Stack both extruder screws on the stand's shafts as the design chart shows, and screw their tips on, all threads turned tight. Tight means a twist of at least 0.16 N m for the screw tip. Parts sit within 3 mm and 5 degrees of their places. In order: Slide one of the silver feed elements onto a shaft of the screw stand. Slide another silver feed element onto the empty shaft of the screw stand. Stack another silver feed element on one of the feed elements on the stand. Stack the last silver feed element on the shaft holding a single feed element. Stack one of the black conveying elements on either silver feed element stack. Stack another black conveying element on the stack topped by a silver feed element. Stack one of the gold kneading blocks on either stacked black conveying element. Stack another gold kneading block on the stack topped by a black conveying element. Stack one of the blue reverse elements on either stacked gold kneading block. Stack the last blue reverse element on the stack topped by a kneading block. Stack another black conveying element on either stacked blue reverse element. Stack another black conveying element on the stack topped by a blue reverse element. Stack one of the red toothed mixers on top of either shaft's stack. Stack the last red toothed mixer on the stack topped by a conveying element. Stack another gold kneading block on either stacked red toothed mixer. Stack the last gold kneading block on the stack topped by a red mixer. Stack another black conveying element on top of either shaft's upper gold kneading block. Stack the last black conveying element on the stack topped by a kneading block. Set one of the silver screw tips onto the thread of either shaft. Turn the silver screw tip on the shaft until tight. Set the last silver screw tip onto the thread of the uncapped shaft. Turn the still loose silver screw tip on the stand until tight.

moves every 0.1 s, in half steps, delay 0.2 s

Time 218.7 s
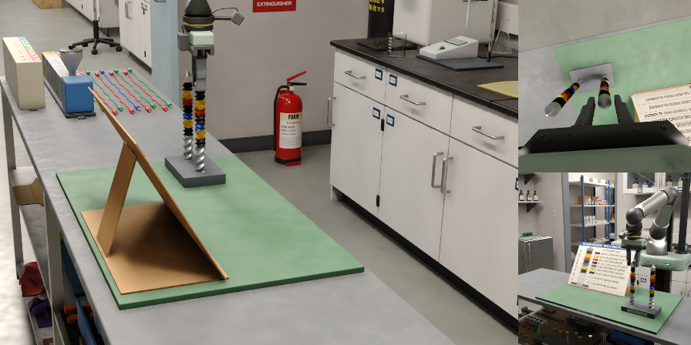C519 R469605718500600500525500403035e383522701

R500498500500434500500
R500498500500408500500
R500500500500392500500
R500500500500386500500
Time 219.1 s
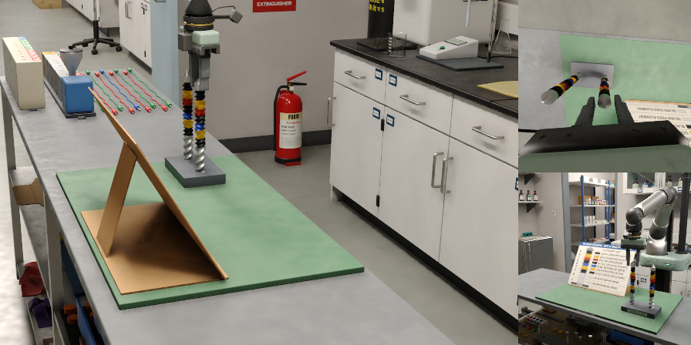C519 R469605718500600500565500424035e385520698

R500500500500384500500
R500500500500386500500
R500498500500386500500
R500500500500384500500
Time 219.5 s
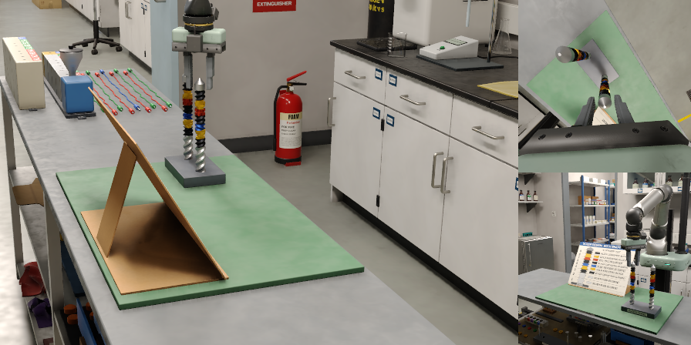C519 R469605718500600500599500489035e387518693

R500502500500384500500
R500500500500384500500
R500498500500384500500e510494481
R500500500500384500500
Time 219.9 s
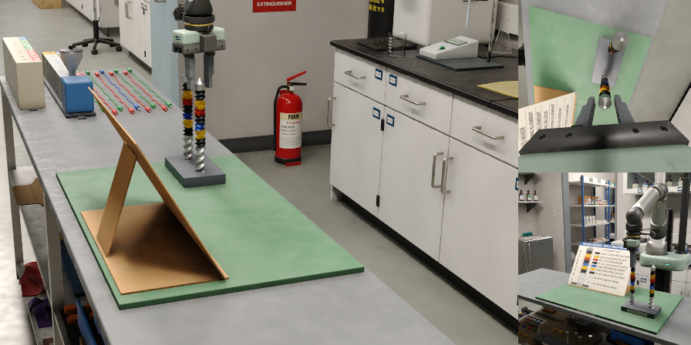C519 R469605718500600500564500577035e390515686

R500502500500384500500
R500500500500384500500
R500500500498384501500
R500500500498386501500
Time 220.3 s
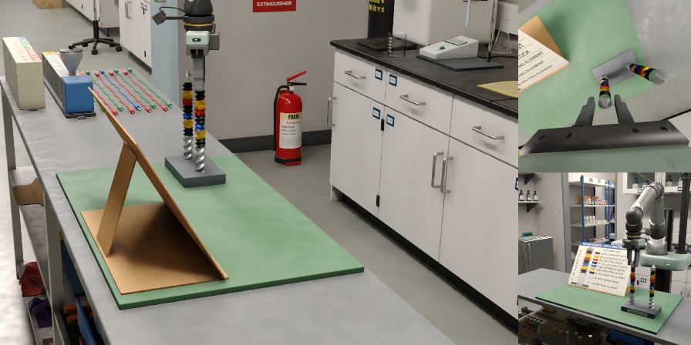C519 R469605718500600500481500598035e393514681

R500500500500386500500
R500498500500384500500
R500500500500384500500
R500500500500384500500
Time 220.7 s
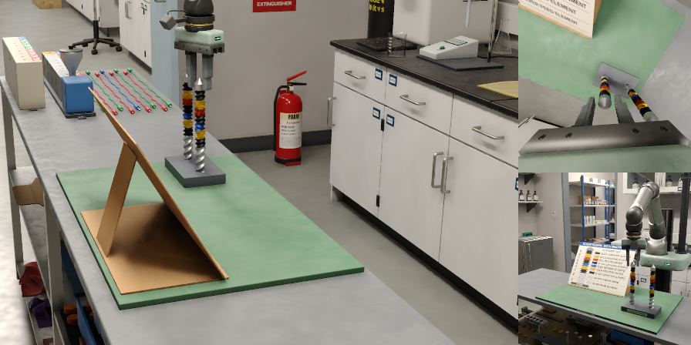C519 R469605718500600500412500548035e396514675

R500500500500384500500
R500500500500384500500
R500502500500384500500
R500500500500386500500
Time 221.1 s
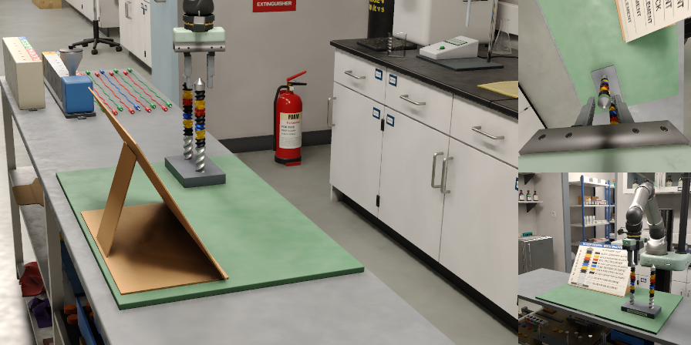C519 R469605718500600500407500463035e399514669

R500500500500386500500
R500500500500384500500
R500500500500384500500
R500500500500384500500
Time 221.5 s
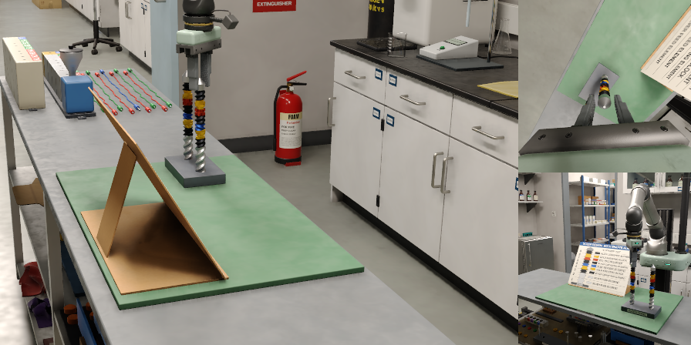C519 R469605718500600500469500405035e403516664

R500502500500388500500
R500500500500400500500
R500500500500420500465e515514477
R500500500500454500500
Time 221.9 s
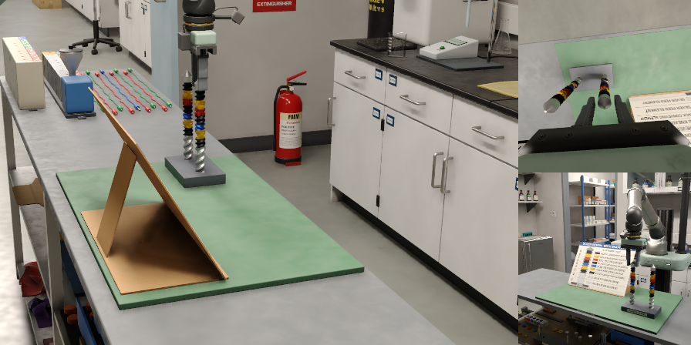C519 R469605718500600500549500413035e406519659

hold
R500500500
hold
hold
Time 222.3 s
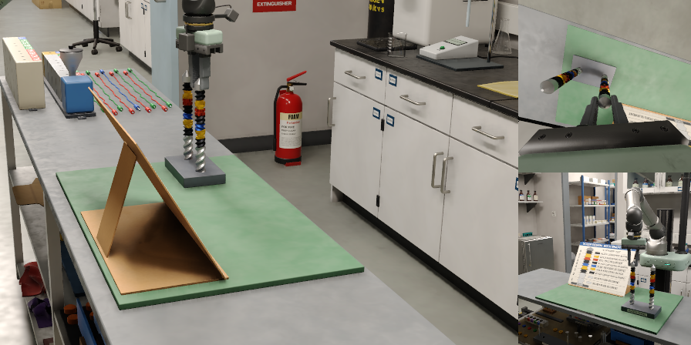C519 R469605718500600500566500425023e408520657

R500500500500534500500
R500500500500568500500
R500500500500592500500
R500500500500608500500
R500500500500614500500
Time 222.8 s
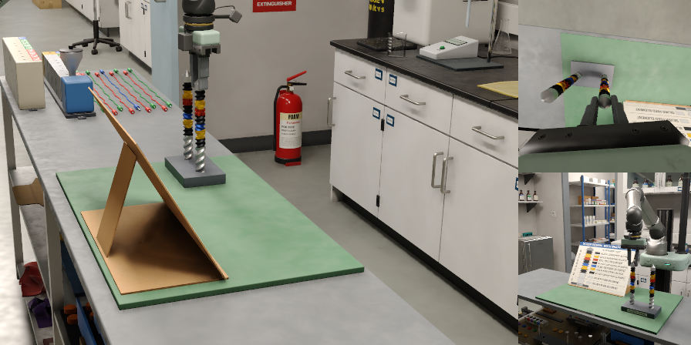C519 R469605718500600500545500411023e407519658

R500500500500616500500
R500500500500616500500
R500500500500616500500
R500500500500616500500
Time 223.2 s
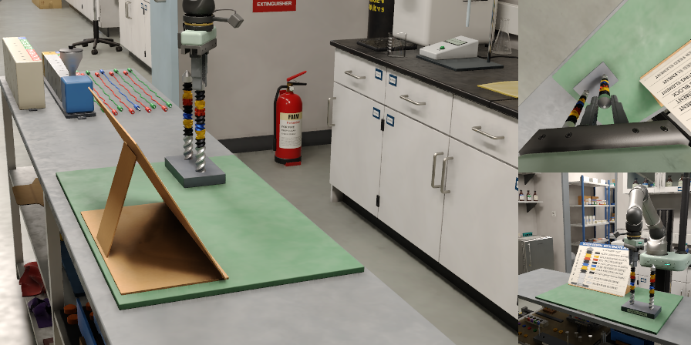C519 R469605718500600500463500407023e403516663

R499500498500616500500
R499500498500616500500
R499500498500616500500
R499500498500616500500
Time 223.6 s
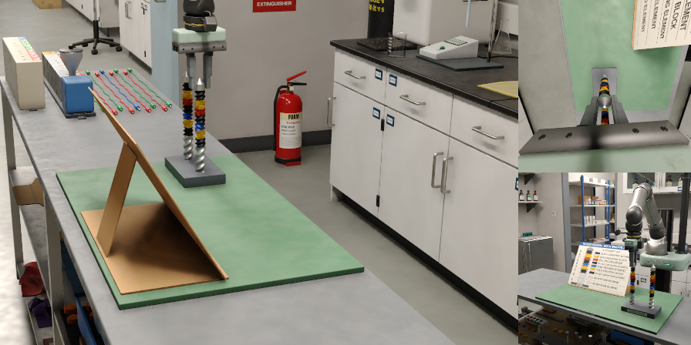C519 R469605718500600500402500480023e399515670

R499500498500616500500
R499500498500616500500
R499500498500616500500
R499500498500616500500
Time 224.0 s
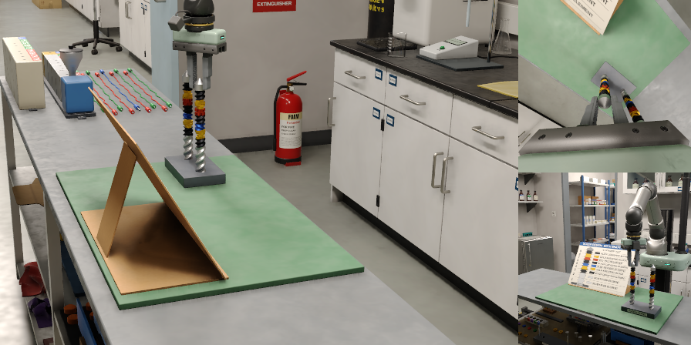C519 R469605718500600500422500563023e396514676

R499500498500616500500
R499500498500616500500
R497500499500614500500
R497500499500616500500
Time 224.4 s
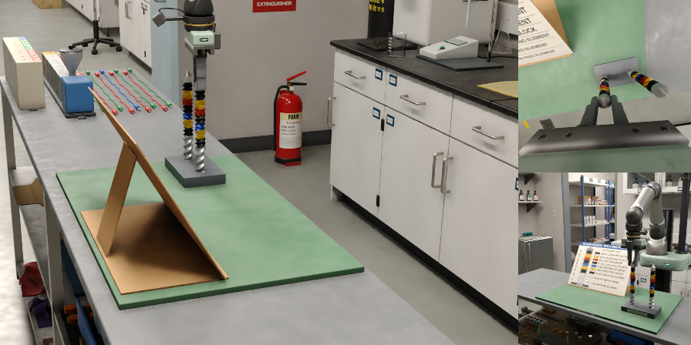C519 R469605718501600500498500600023e393514681

R497500499501616502500
R498500501501616502500
R500500500500616500500
R500500500500616500500
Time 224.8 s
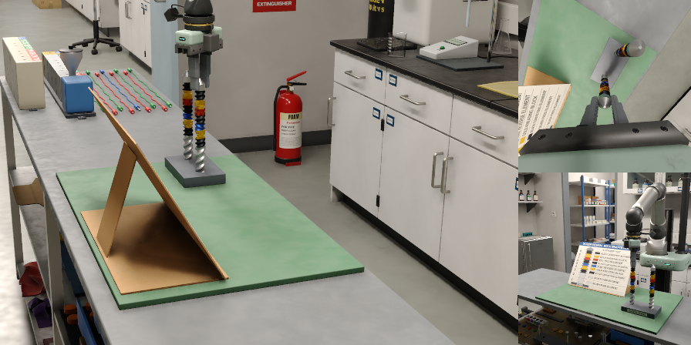C519 R469605718500600500576500565023e390515687

R500500500500616500500
R500500500500616500500
R500500500500616500500
R500500500500616500500
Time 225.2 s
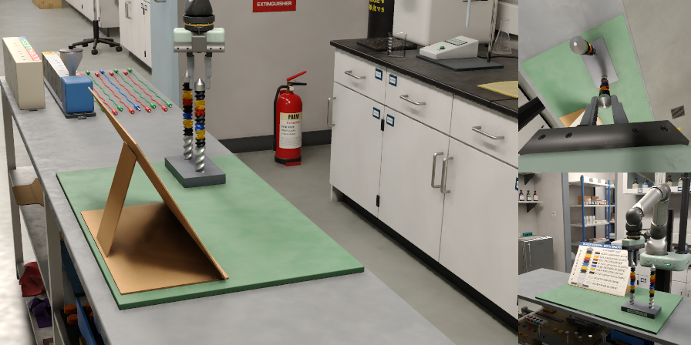C519 R469605718500600500599500483023e387517693

R500500500500612500500
R500500500500600500500
R500500500500580500500e490518530
R500500500500546500500
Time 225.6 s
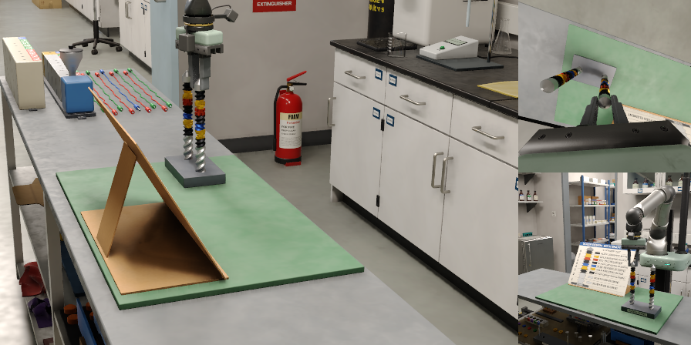C519 R469605718500600500552500415023e385520698

R500500500500516500500
hold
hold
R500500500500500500512
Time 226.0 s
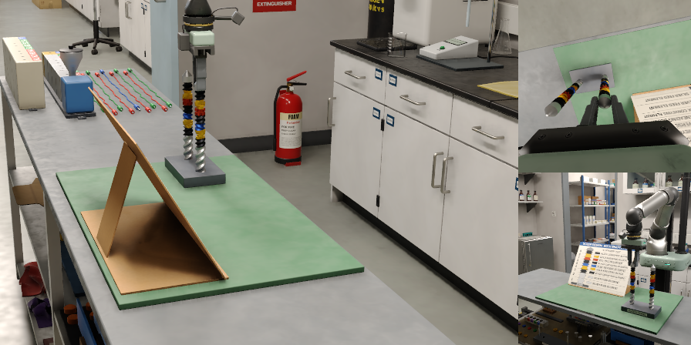C519 R469605718500600500525500403023e383522701

hold
hold
hold
R500500500500494500500
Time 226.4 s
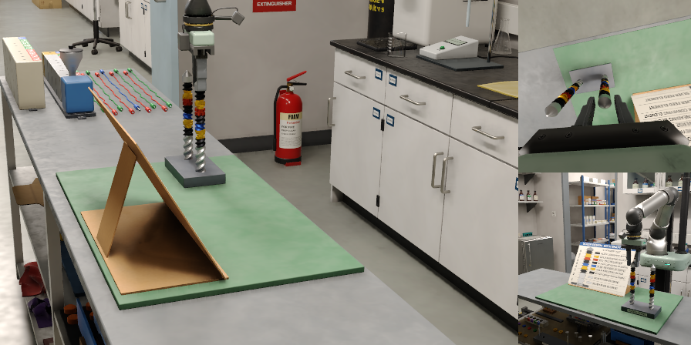C519 R469605718500600500525500403035e383522701

R500500500500466500500
R500500500500434500500
R500500500500408500500
R500500500500392500500
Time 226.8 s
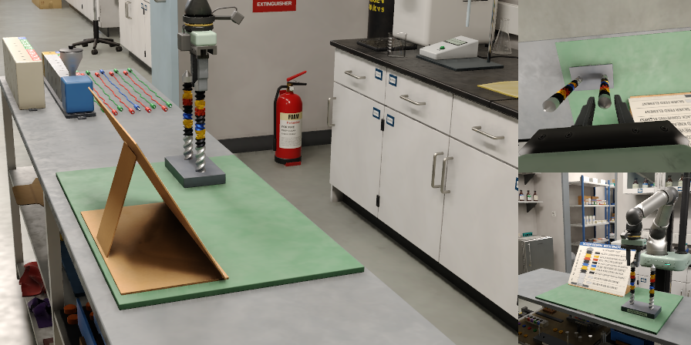C519 R469605718500600500549500413035e384521699

R500500500500386500500
R500500500500386500500e509490479
R500500500500384500500
R500500500500384500500
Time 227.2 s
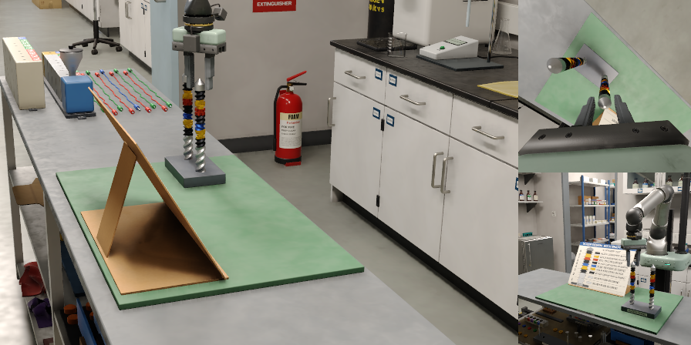C519 R469605718500600500598500478035e387518694

R501498497500384500500
R500500500500384500500
R500500500500384500500
R500500500500384500500
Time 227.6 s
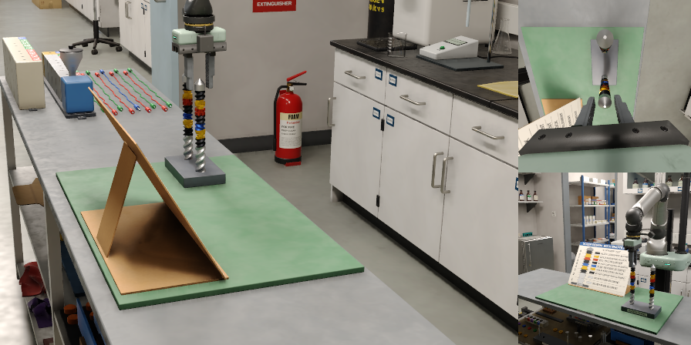C519 R469605718500600500579500561035e389516688

R500500500500384500500
R500500500500386500500
R500500500500384500500
R500500500500384500500
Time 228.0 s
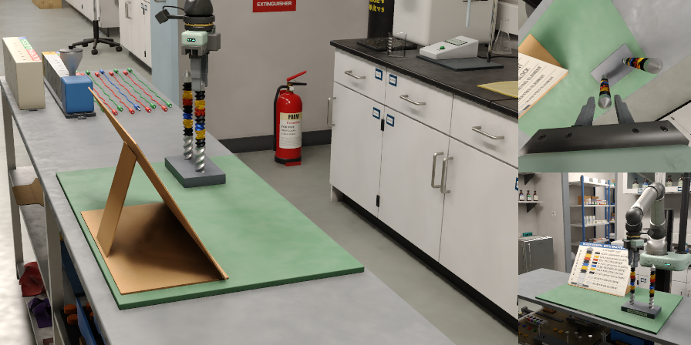C519 R469605718500600500503500600035e392514682

R500500500500384500500
R500500500499384498500
R500500500499384498500
R498500501498384501500
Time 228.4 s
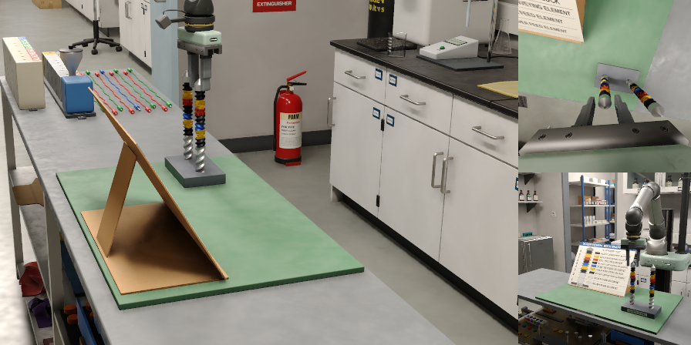C519 R469605718500600500425500566035e395514676

R500500500498384501500
R500500500500384500500
R500500500500386500500
R500500500500384500500
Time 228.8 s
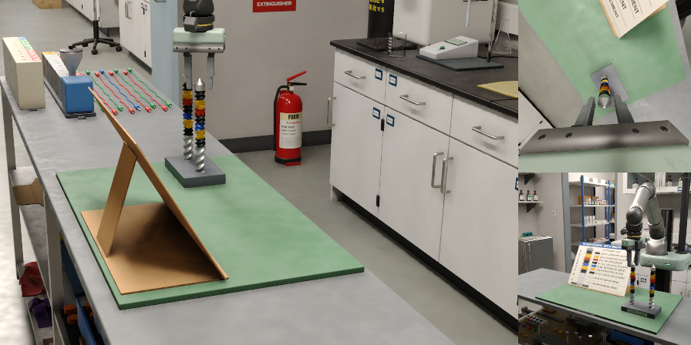C519 R469605718500600500401500484035e399514671

R500502500500384500500
R500502500500384500500
R500500500500384500500
R500500500500384500500
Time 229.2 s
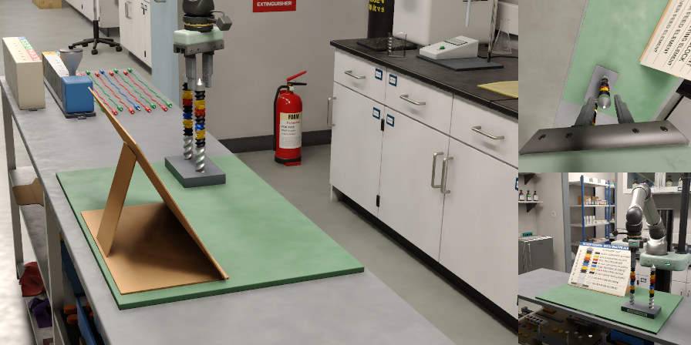C519 R469605718500600500449500414035e402516665

R499500498500384500500
R500500500500388500500
R500500500500404500500
R500500500500422500465
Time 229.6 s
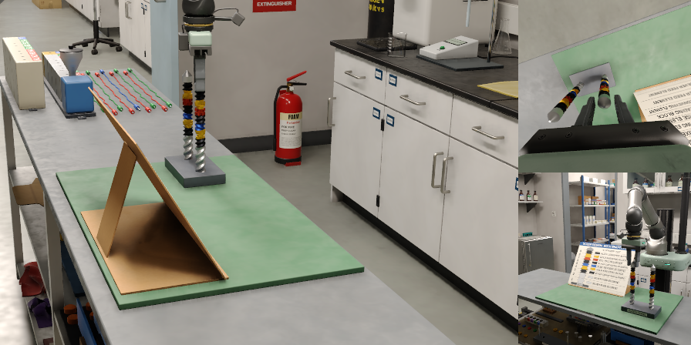C519 R469605718500600500533500406035e406518659

R500500500500452500500e514512481
hold
R500500500500498500500
hold
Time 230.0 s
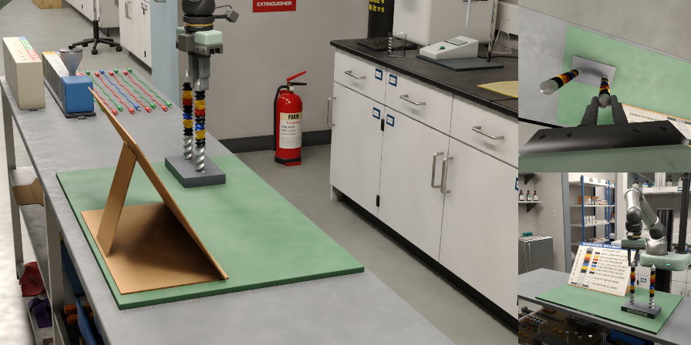C519 R469605718500600500566500425022e408520656

hold
R500500500500532500500
R500500500500568500500
R500500500500594500500
R500500500500608500500
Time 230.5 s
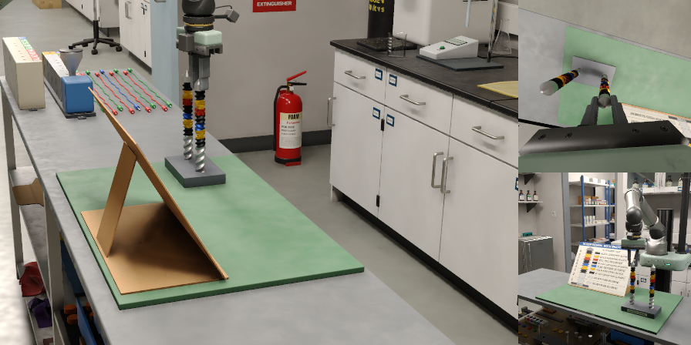C519 R469605718500600500553500415022e407519657

R500500500500614500500
R500500500500616500500
R500500500500616500500
R500500500500616500500
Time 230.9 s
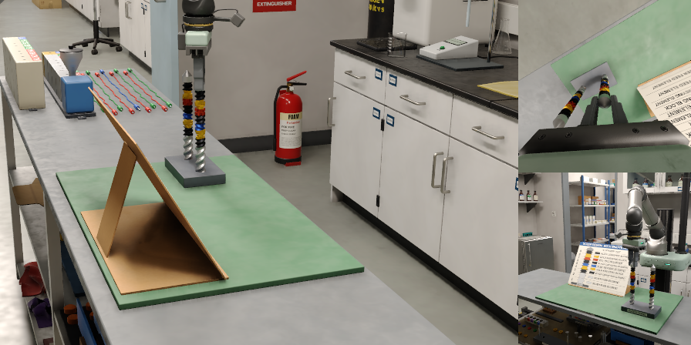C519 R469605718500600500474500403022e404517663

R501500497500616500500
R499500498500616500500
R499500498500616500500
R499500498500616500500
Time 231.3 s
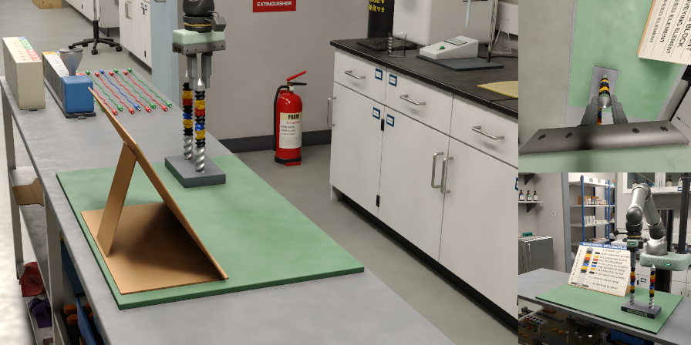C519 R469605718500600500409500458022e400515668

R499500498500614500500
R499500498500614500500
R499500498500616500500
R499500498500616500500
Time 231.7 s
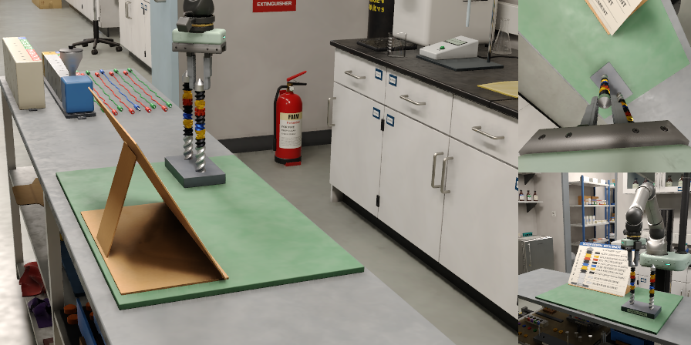C519 R469605718500600500410500543022e397514674

R499500498500616500500
R497500499500616500500
R497500499501616502500
R497500499501616502500
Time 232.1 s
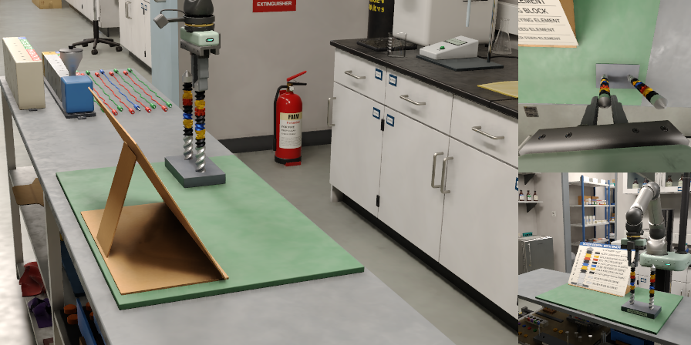C519 R469605718501600500476500597022e394514679

R497500499500614500500
R497500499500616500500
R498500501500616500500
R498500501500616500500
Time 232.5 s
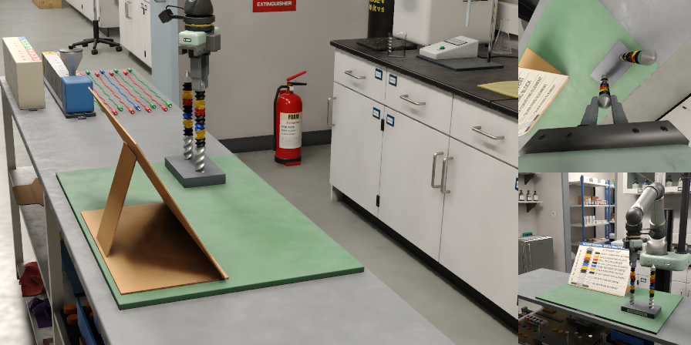C519 R469605718500600500559500581022e391515685

R498500501500616500500
R498500501500614500500
R500500500500614500500
R500500500500616500500
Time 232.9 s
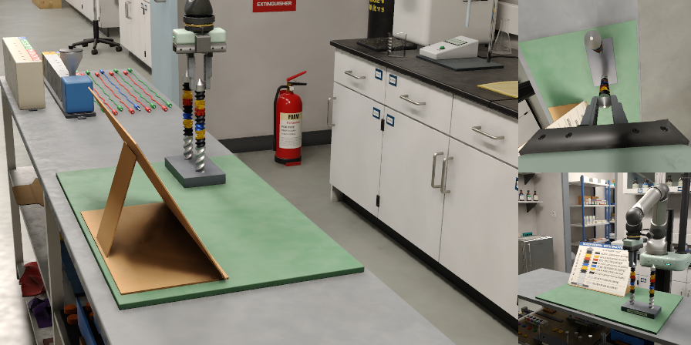C519 R469605718500600500600500506022e388517691

R500500500500616500500
R500500500500614500500
R500500500500600500500
R500500500500580500500e488516529
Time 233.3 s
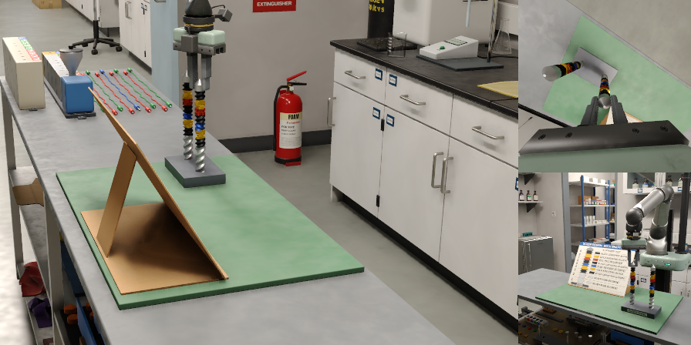C519 R469605718500600500569500427022e385519697

R500500500500546500500
R500500500500516500500
hold
hold
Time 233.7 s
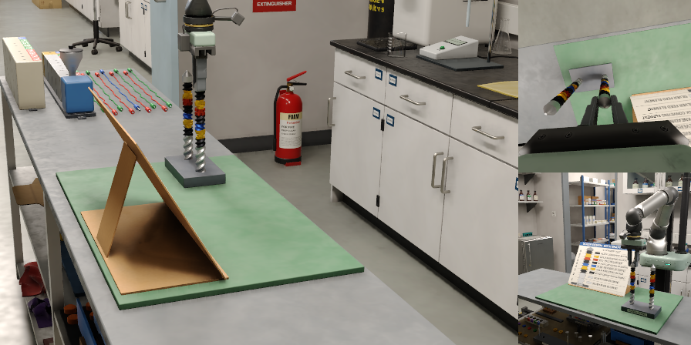C519 R469605718500600500526500404022e384521701

R500500500500500500513
hold
hold
hold
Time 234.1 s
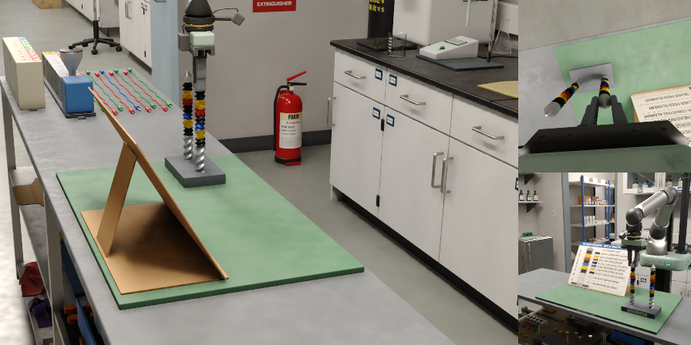C519 R469605718500600500526500403035e384521700

R500500500500482500500
R500500500500452500500
R502500499500426500500
R502500499500404500500
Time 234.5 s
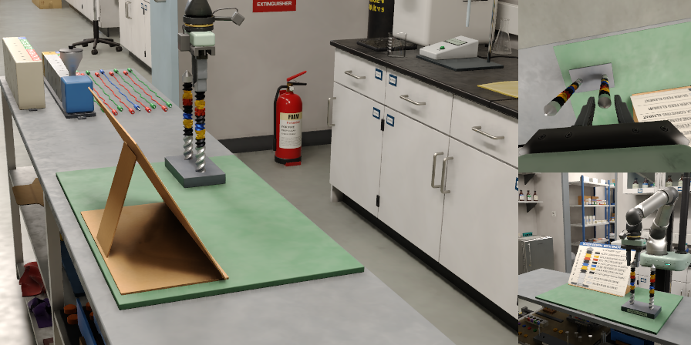C519 R469605718500600500536500407035e384521699

R500500500500394500500
R500500500500392500500
R500500500500390500500
R500500500500390500500
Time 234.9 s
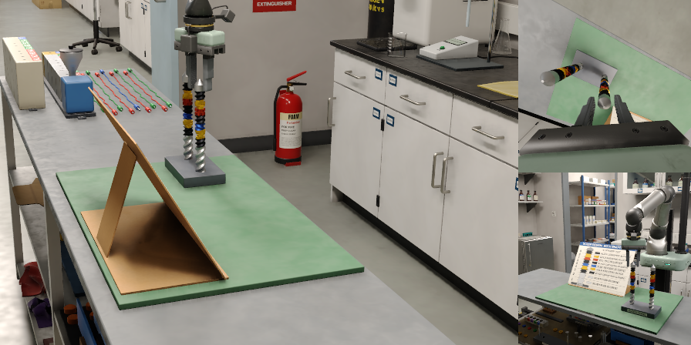C519 R469605718500600500589500454035e387518694

R500498500500390500500
R500500500500390500500
R500500500500390500500
R499500498500392500500
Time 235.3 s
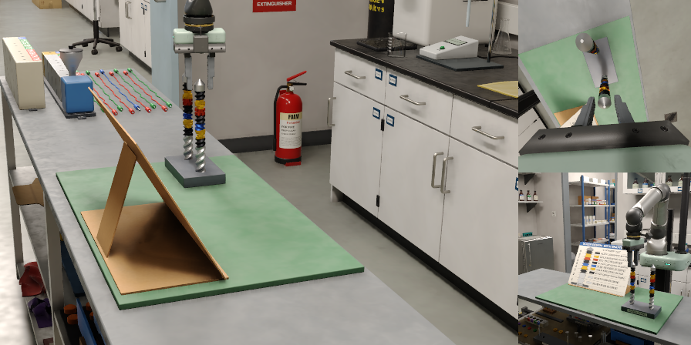C519 R469605718500600500594500535035e389516688

R499500498500392500500
R500500500500390500500
R500500500500390500500
R500500500500390500500e510500483
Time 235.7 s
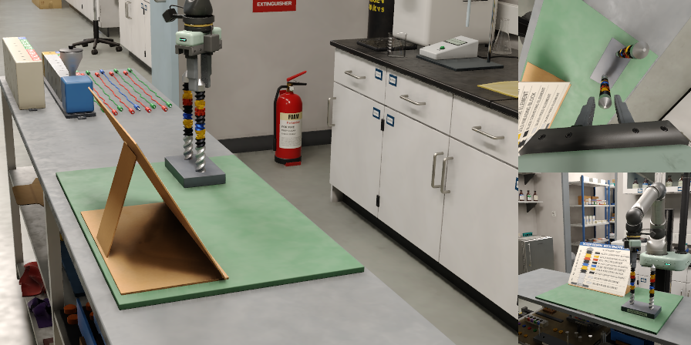C519 R469605718501600500537500593035e392514682

R500500500498392501500
R498500501498392501500
R500500500500390500500
R500500500500390500500
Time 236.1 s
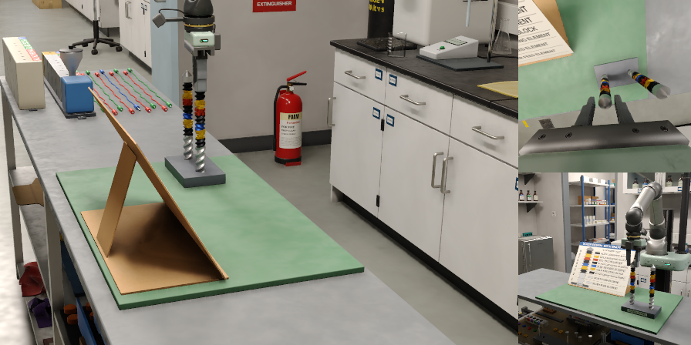C519 R469605718500600500457500590035e394514678

R500500500500390500500
R500500500500390500500
R500500500500392500500
R500500500500392500500
